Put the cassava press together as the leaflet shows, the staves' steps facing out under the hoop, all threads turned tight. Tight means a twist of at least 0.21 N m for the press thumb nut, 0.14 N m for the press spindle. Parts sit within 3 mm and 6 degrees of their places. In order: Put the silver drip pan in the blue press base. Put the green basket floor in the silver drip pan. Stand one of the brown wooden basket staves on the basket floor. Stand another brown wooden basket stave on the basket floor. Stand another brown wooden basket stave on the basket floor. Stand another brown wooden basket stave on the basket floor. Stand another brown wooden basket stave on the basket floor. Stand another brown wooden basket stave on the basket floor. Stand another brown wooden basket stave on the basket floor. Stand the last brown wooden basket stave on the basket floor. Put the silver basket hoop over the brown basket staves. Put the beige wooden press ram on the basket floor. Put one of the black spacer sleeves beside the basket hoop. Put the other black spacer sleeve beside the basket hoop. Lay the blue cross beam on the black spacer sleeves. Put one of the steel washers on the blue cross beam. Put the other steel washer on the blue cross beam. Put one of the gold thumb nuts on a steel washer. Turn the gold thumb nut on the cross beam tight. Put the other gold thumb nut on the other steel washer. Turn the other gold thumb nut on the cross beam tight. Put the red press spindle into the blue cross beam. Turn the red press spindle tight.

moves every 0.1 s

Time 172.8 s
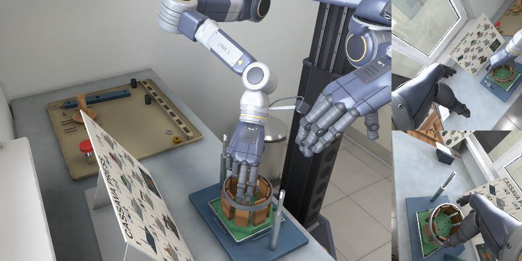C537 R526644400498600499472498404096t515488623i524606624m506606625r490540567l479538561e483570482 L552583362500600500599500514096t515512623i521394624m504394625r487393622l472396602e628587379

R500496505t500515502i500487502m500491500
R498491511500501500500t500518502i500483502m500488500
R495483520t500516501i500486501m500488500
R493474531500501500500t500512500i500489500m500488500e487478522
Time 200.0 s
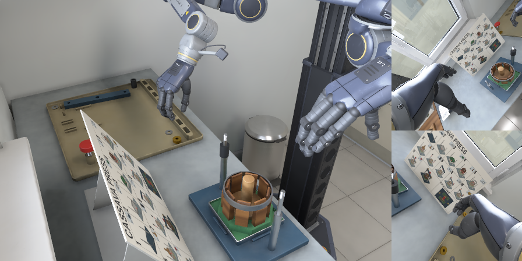C537 R480632460500600498427499432034t515522625i524572626m506571626r490540566l478539559e465565546 L552583362500600500599500514096t515512623i521394624m504394625r487393622l472396602e628587379

R469500556501521500500
R469500556501521500500e519506552
R470500556501520500500e524505550
R471499556501520500500e528500547
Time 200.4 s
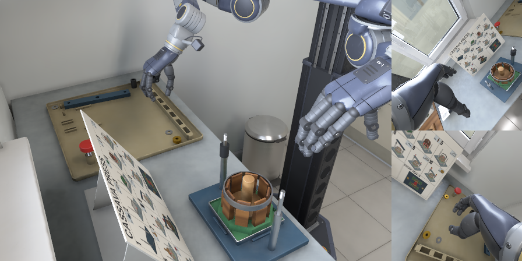C537 R466632484500600498409499458034t515522625i524572626m506571626r490540566l478539559e474567571 L552583362500600500599500514096t515512623i521394624m504394625r487393622l472396602e628587379

R471499556501521500500e530497542
R471501556500521500500e532499536
R471503556500521500500e532500531
R472506556501521500500e530499527
